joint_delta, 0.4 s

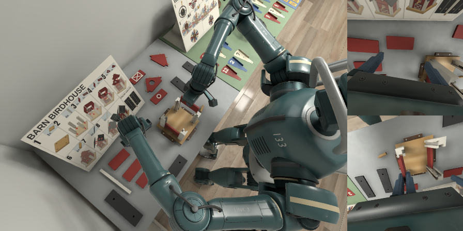R joints 111 34 -103 117 -76 81 -76, 378 -99 171, 1 0 -100, 41 91 0, 7. L joints 99 17 -113 67 -67 70 11, 563 76 93, -1 -14 -99, -55 -83 12, 110. Torso joints 404. Base. Camera 443 249 819, -1 -38 -92, -97 -21 10

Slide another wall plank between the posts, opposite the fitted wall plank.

R500500500500500499500493 L468400468351486540549500 B500500500
